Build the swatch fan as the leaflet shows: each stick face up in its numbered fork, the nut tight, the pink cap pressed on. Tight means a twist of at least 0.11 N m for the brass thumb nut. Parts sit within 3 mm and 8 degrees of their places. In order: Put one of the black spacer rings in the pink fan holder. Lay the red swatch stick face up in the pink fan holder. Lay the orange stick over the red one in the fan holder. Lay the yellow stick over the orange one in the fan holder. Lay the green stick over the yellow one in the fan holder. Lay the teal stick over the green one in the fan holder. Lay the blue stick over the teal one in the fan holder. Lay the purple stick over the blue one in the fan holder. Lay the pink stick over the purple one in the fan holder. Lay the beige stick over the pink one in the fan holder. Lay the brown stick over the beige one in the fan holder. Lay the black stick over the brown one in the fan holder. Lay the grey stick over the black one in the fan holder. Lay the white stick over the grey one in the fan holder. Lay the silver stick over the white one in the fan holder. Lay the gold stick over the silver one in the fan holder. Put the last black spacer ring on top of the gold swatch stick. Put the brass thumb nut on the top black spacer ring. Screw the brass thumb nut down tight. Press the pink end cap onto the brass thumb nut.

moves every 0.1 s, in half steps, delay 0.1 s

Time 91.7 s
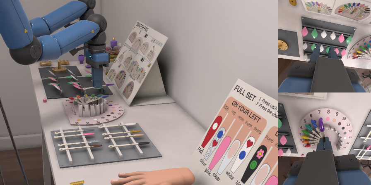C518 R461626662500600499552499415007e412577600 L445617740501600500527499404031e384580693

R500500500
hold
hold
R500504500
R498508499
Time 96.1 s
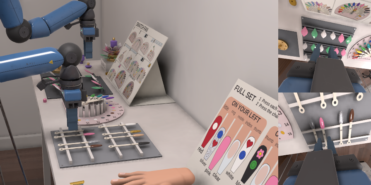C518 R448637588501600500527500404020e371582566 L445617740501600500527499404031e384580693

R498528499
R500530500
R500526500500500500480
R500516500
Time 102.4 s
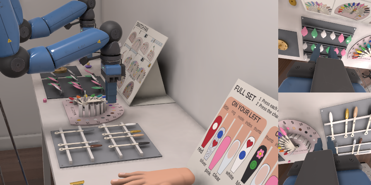C518 R478626612500600501527501404020e407582579 L445617740501600499527499404031e384580693

R538530387
R535544398
R526546421
R517540450
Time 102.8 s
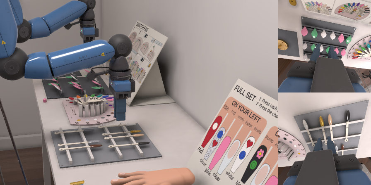C518 R486634590500600501527501404020e408582575 L445617740501600500527499404031e384580693

R510526475
R505512491
hold
hold
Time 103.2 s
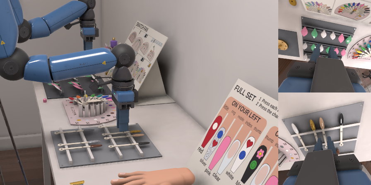C518 R487638587500600500527500404020e408582574 L445617740501600500527499404031e384580693

hold
R498514499
R498528499
R498530499
R500526500500500500480
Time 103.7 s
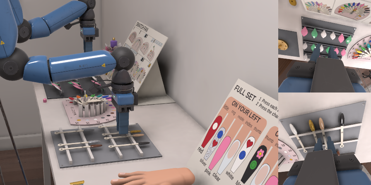C518 R487641587500600500527500404020e408582574 L445617740501600500527499404031e384580693

R499516502
R499506502
hold
hold
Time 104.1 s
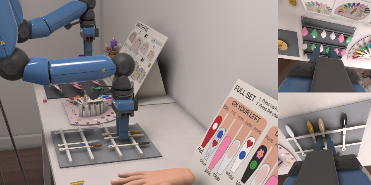C518 R487645587500600500527500404007e408582574 L445617740501600500527499404031e384580693

hold
hold
hold
R500486500
R500468500
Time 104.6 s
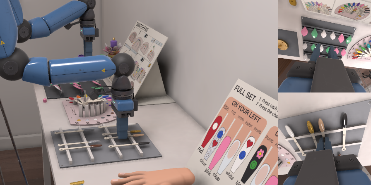C518 R487643587500600500527500404007e408582574 L445617740501600500527499404031e384580693

R499442502
R497424508500502500500
R488428531500504500500
R479442560499506502500
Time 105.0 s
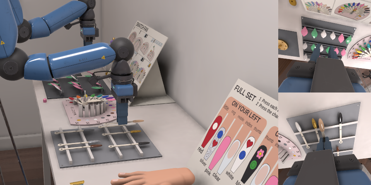C518 R486629590501600500525500403007e408582575 L445617740501600500527499404031e384580693

R469464591499510502500
R463486611502514501500
R459498620502514501500
R459500620502514501500
